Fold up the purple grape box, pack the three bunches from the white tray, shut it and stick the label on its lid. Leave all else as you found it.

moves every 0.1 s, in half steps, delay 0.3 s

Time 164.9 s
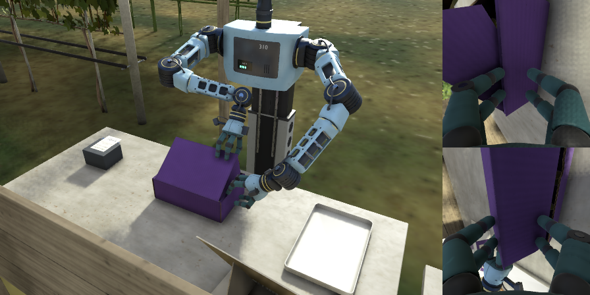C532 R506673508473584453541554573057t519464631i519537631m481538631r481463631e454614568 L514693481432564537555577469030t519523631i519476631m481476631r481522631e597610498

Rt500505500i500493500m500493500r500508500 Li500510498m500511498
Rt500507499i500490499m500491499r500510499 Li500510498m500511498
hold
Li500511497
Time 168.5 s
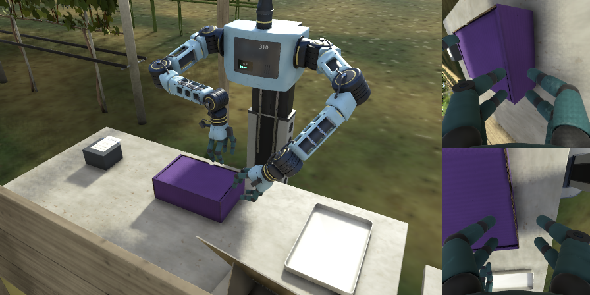C532 R502676520514599493561497579055t518464631i519536631m481536631r481464631e444618577 L519684478445575537554566448028t519523631i519478631m481479631r481522631e601602498

R383488515479594434500 L456456469443598482500
R376492521479594436500 L454454468445598480500
R371496530479596436500 L452450468446596474500
R369500540477596436500 L452448468448594470500
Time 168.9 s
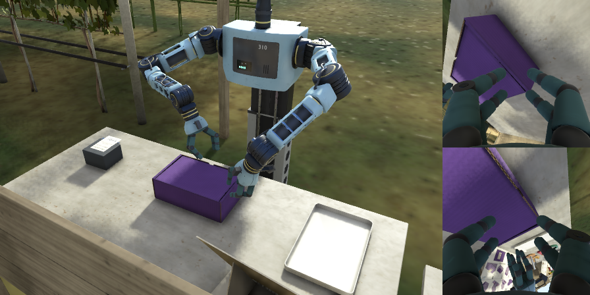C532 R486672519541584465587475542055t518464631i519536631m481536631r481464631e430622603 L513678473470590533517539409028t519523631i519478631m481479631r481522631e587598497

R368506552477596436500 L464458477460570475500
R369512562477596438500 L481474489477542486500
R372522575477596438500 L496490496490516495500
R377532585477596438500
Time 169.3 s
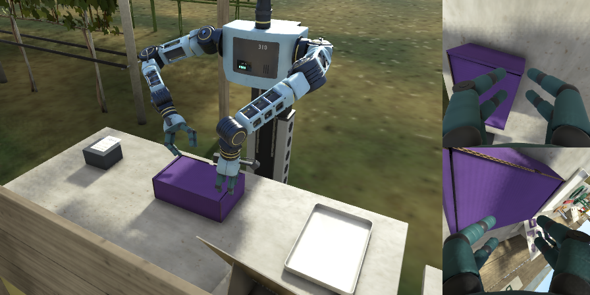C532 R465671523540563433583445498055t518464631i519536631m481536631r481464631e426620630 L506671467498599513468512406028t519523631i519478631m481479631r481522631e569594502

R380540599475596438500
R381544609472594442500
R391546616474588448500
R403542615473582456500
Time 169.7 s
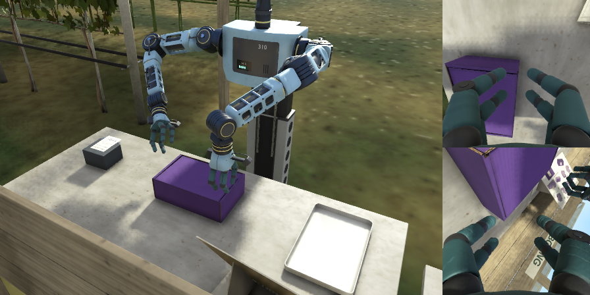C532 R443674535515542410548418470055t518464631i519536631m481536631r481464631e427611648 L504669465503600506457507410028t519523631i519478631m481479631r481522631e563592504

R420536604477570464500
R437530589480558472500
R459520561487540483500
R481512533
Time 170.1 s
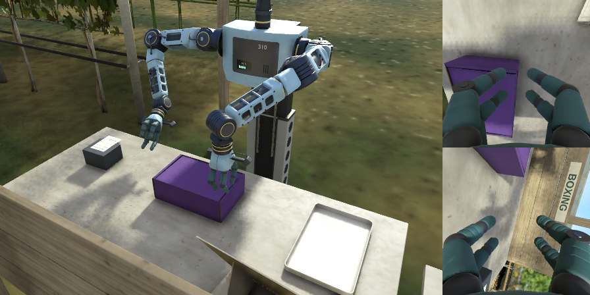C532 R424681553479528406506405470055t518464631i519536631m481536631r481464631e429606653 L504669466503600506457507410028t519523631i519478631m481479631r481522631e563592504

hold
hold
hold
hold
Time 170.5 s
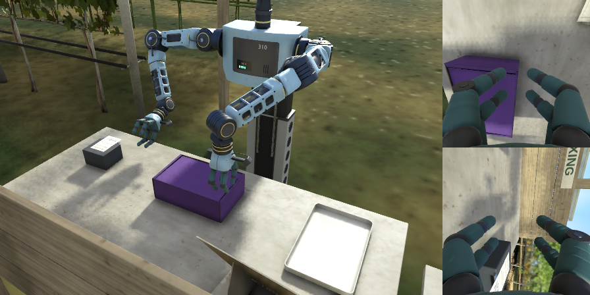C532 R417684563462524411490403478055t518464631i519536631m481536631r481464631e430607654 L504669465503600506457507410028t519523631i519478631m481479631r481522631e563592504

hold
hold
R504498500 L504500502
R506498500 L506500502
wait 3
R502498500
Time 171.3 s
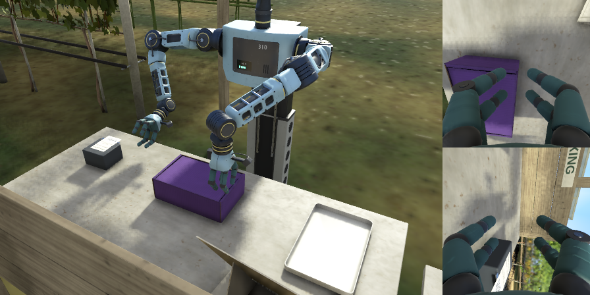C532 R417684563461524411490403478055t518464631i519536631m481536631r481464631e430607654 L504669466503600506457507410028t519523631i519478631m481479631r481522631e563592504

B498494498
B495483495
R500498504498500500500 B490469492
B487457489
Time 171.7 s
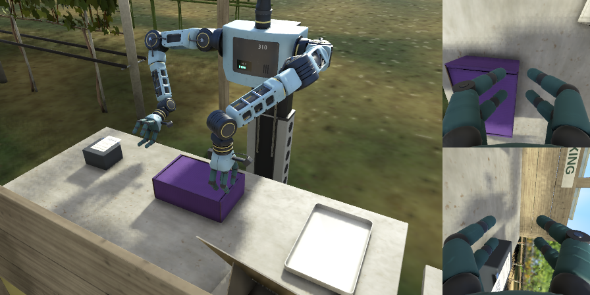C532 R417684563461524411490403478055t518464631i519536631m481536631r481464631e430607654 L504669466503600506457507410028t519523631i519478631m481479631r481522631e563592504

B484449486
L495496508 B484447485
B485451486
B487459489
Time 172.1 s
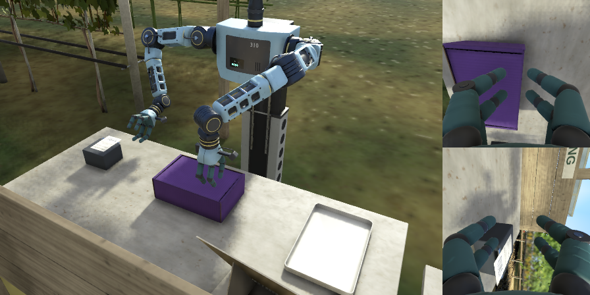C532 R407684577459524412490403478055t518464631i519536631m481536631r481464631e423607665 L491669477503600507455507411028t519523631i519478631m481479631r481522631e553592513

B491471492
B495486496
hold
hold
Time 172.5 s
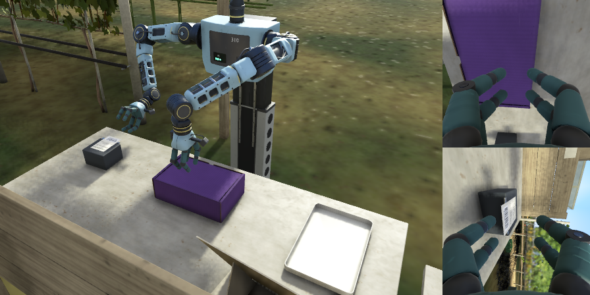C532 R390684598456524414489403479055t518464631i519536631m481536631r481464631e410607686 L471669495504600506452507413028t519523631i519478631m481479631r481522631e535592528

hold
hold
hold
hold
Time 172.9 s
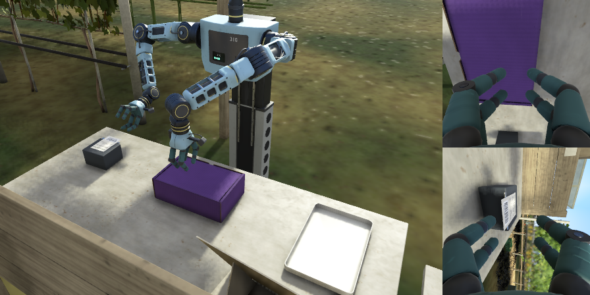C532 R390684599455524414489403479055t518464631i519536631m481536631r481464631e408607690 L471669496503600506451507413028t519523631i519478631m481479631r481522631e532593531

hold
hold
hold
hold
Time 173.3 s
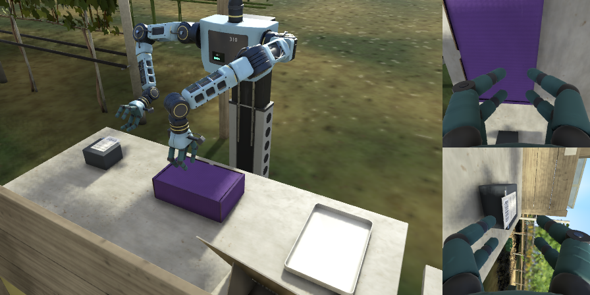C532 R389684600455524414489403479055t518464631i519536631m481536631r481464631e408607690 L470669497503600506451507413028t519523631i519478631m481479631r481522631e532592531

hold
R495512490498500502500t500502500i500498500m500498500r500502500
R486526477t500505500i500495500m500495500r500505500
R480538466496498504500
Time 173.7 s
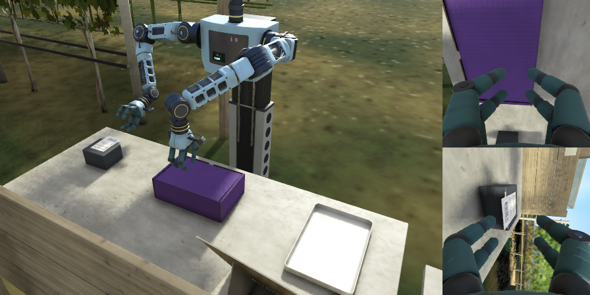C532 R390684600455524414489403479055t518464631i519536631m481536631r481464631e408607690 L470669496503600506451507413028t519523631i519478631m481479631r481522631e532592531

R479542464496498502500t500505500i500495500m500495500r500505500
R479542462494498504500t500506500i500495500m500495500r500505500
R481540460492500503500i500495500m500495500r500505500
R483532463t500506500i500495500m500495500r500505500
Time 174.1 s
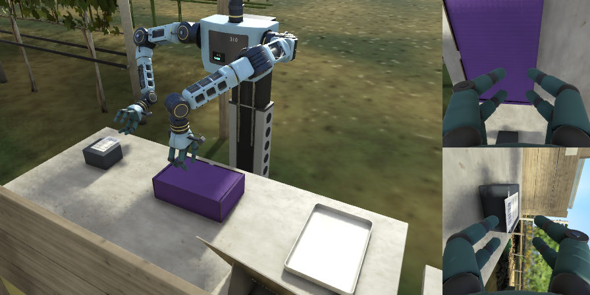C532 R387688596456522413490402481047t518468631i519532631m481532631r481468631e408612688 L470669496503600506451507413028t519523631i519478631m481479631r481522631e532592531

R485520465t500506500i500495500m500495500r500505500
R484510467t500506500i500495500m500494500r500505500
R486502471t500506500i500495500m500494500r500505500
Rt500506500i500495500m500494500r500505500
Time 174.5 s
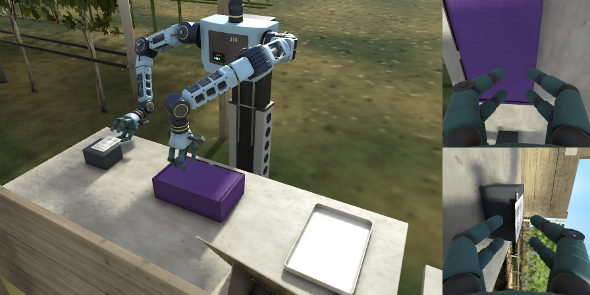C532 R384694590456518412492402485037t518474631i519527631m481528631r481473631e409622683 L470669496503600506451507413028t519523631i519478631m481479631r481522631e532592531

R499498492t500506500i500495500m500494500r500505500
Rt500506500i500495500m500494500r500505500
Rt500506500i500495500m500494500r500505500
Rt500506500i500495500m500494500r500505500
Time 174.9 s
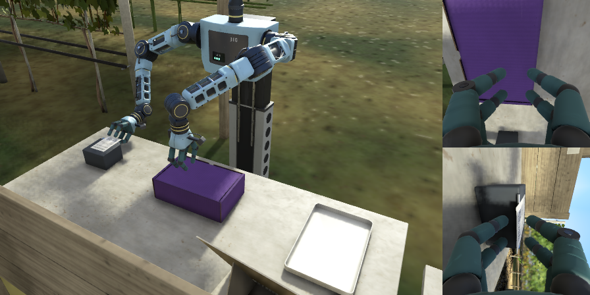C532 R381696585456518412492402485022t518483632i519521631m481520631r481479631e410626681 L470669496503600506451507413028t519523631i519478631m481479631r481522631e532592531

R502498500t500506500i500495500m500494500r500505500
Rt500506500i500495500m500494500r500505500
Rt500505500i500495500m500494500r500505500
Ri500495500m500494500r500505500
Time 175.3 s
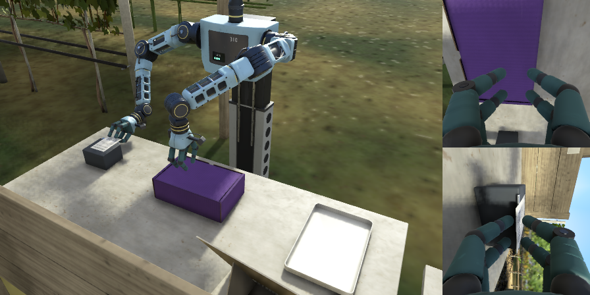C532 R381696585455518412492402485009t518490632i519515631m481513631r481485631e410626681 L470669496503600506451507413028t519523631i519478631m481479631r481522631e532592531

Ri500495500m500499500r500505500
Ri500494500m500500499r500505500
Rt500502499i500499499m500497499r500503500
Rt500506497i500494497m500490496r500505497
